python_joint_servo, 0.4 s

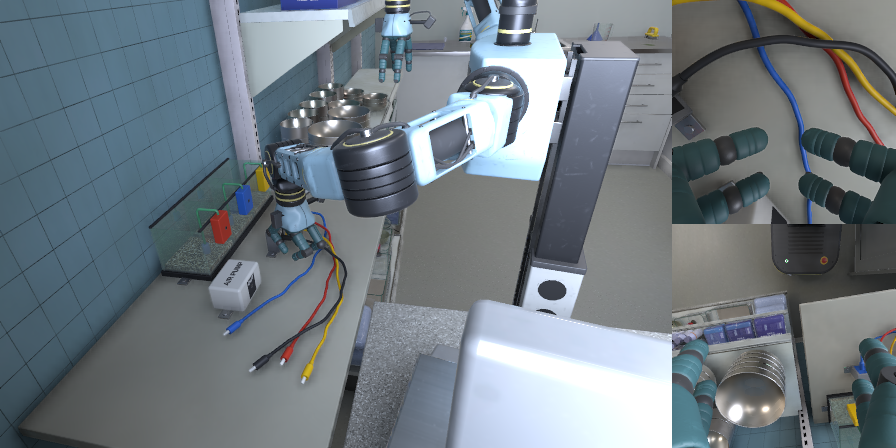R joints 155 45 -116 121 -42 90 156, 317 -140 1246, 0 0 -100, 0 100 0, 112, tips 19 -66 131, 19 66 131, -19 66 131, -19 -66 131. L joints 91 71 -107 116 84 -75 20, 414 299 953, 0 -1 -100, -91 41 -1, 20, tips 19 18 109, 19 -18 109, -19 -18 109, -19 18 110. Torso joints 771. Base. Camera 51 945 1465, 33 -79 -51, -93 -36 -5
right.servo_j([2.697, 0.781, -2.020, 2.116, -0.725, 1.567, 2.719])
right.gripper.move(0.112)
right.move_thumb(0.019, -0.066, 0.131)
right.move_index(0.019, 0.066, 0.131)
right.move_middle(-0.019, 0.066, 0.131)
right.move_ring(-0.019, -0.066, 0.131)
left.servo_j([1.591, 1.247, -1.866, 2.018, 1.457, -1.311, 0.356])
left.gripper.move(0.020)
left.move_thumb(0.019, 0.018, 0.109)
left.move_index(0.019, -0.018, 0.109)
left.move_middle(-0.019, -0.018, 0.109)
left.move_ring(-0.019, 0.018, 0.110)
torso.move(0.771)
base.move(0.000, 0.000, 0.000)

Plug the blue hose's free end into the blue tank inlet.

right.servo_j([2.697, 0.780, -2.021, 2.115, -0.726, 1.568, 2.719])
left.servo_j([1.559, 1.316, -1.876, 2.002, 1.434, -1.284, 0.416])
left.move_thumb(0.019, 0.019, 0.110)
left.move_ring(-0.019, 0.018, 0.109)
